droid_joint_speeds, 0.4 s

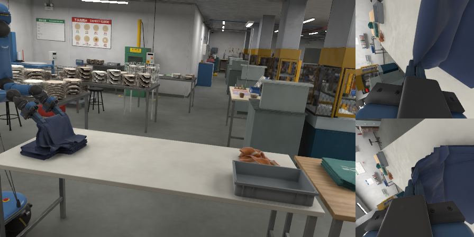R joints -23 0 96 -23 -49 120, 588 -74 201, 79 1 -61, -61 -1 -79, 7. L joints -18 -2 98 -20 -48 -64, 586 115 202, 79 2 -62, -62 -1 -79, 8. Torso joints 839. Base. Camera 1636 -1438 687, -18 95 -25, 98 21 8

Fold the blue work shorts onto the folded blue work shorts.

[0.04, 0.02, 0.01, 0.04, -0.01, -0.06, 0.93, -0.01, 0.03, 0.00, 0.00, -0.04, 0.00, 0.95, 0.000, 0.000, 0.000, 0.000]
